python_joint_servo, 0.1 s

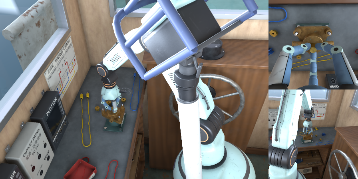R joints 1 18 111 1 42 -87, 432 -9 107, 0 1 -100, 9 100 1, 13, tips 0 -15 145, 12 7 144, -12 8 145. Torso joints 251. Base. Camera -201 651 1010, 45 -60 -66, -83 -56 -5
arm.servo_j([0.025, 0.318, 1.935, 0.018, 0.735, -1.516])
arm.gripper.move(0.013)
arm.move_thumb(0.000, -0.015, 0.145)
arm.move_index(0.012, 0.007, 0.144)
arm.move_middle(-0.012, 0.008, 0.145)
torso.move(0.251)
base.move(0.000, 0.000, 0.000)

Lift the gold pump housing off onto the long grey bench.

arm.servo_j([0.026, 0.285, 1.925, 0.018, 0.777, -1.515])
arm.gripper.move(0.010)
arm.move_thumb(0.000, 0.007, 0.132)
arm.move_index(-0.014, -0.008, 0.125)
arm.move_middle(0.014, -0.009, 0.124)
